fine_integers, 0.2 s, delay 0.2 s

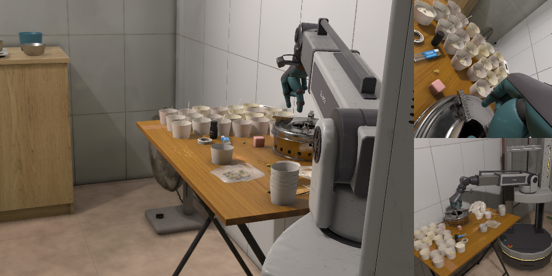R 494 -590 135, -13 -10 -99, 81 -59 -5, 28, tips 14 15 122, 15 81 123, 6 35 84, -9 31 77, -18 31 68. Camera -198 770 483, 57 -77 -29, -80 -60 3
49359,-59013,13456,27652,14169,-2540,2816,1432,1475,12199,1479,8124,12308,636,3458,8408,-865,3080,7744,-1794,3086,6843

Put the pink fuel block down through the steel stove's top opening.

57662,-56224,12150,27829,12323,-4255,2977,1440,1368,12192,1471,8038,12309,637,3541,8648,-878,3058,7779,-1799,3200,7071
